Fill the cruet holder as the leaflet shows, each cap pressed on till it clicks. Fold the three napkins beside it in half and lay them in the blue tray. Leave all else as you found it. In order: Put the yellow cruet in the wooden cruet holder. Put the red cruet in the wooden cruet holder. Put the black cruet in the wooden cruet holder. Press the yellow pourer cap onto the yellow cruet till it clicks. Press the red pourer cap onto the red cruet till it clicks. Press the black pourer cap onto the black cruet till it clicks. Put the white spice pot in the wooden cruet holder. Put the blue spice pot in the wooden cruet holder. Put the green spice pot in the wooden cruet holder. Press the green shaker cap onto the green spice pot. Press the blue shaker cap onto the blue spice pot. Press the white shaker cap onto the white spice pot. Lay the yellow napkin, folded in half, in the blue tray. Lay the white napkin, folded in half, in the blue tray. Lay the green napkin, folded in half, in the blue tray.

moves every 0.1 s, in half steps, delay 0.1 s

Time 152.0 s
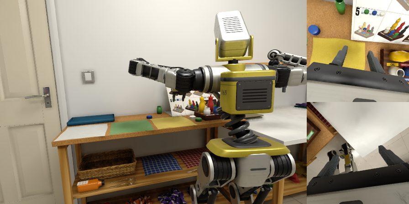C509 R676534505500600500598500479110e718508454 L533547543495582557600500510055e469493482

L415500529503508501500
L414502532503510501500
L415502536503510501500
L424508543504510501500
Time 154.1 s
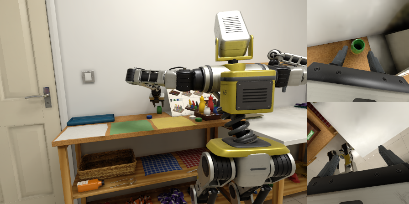C509 R676534505500600500598500479110e718507454 L505564585511576563598500483055e470503487

L505526522
L504524520
L503522516
L502518514
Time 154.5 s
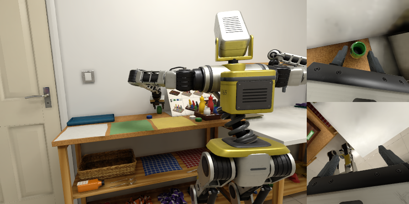C509 R676534505500600500598500479110e718507454 L506569589511577563598500483055e473505491

L502514512
L501508508
L501504504
hold
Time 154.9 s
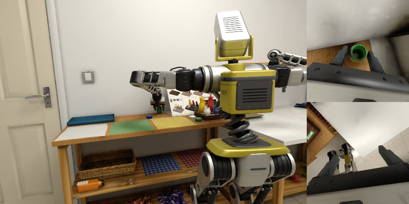C509 R676534505500600500598500479110e718507454 L506572591511577563598500483055e475506493

hold
L500500500500498500492
hold
L502500499500500500492
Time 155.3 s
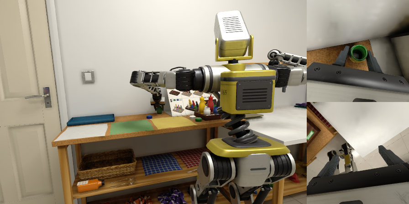C509 R676534505500600500598500479110e718507454 L506572591511576564599500483047e475506493

hold
L500500500500500500492
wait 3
L496482493
L490464482
